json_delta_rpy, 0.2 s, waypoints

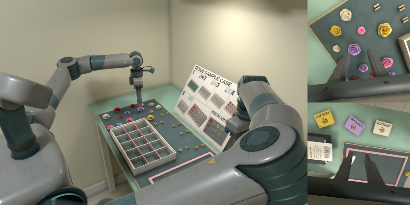R 627 -255 173, 1 0 -100, -99 13 -1, 34. L 654 440 75, -1 -1 -100, -47 -88 1, 49. Base. Camera 76 -581 727, 48 73 -49, 82 -57 -5

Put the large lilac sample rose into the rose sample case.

{"right": {"rotation": {"roll": 0.1, "pitch": 0.0, "yaw": 0.0}}, "left": {"position": {"x": 11.0, "y": 12.3, "z": -18.4}, "rotation": {"roll": 0.3, "pitch": -0.2, "yaw": -2.7}}}
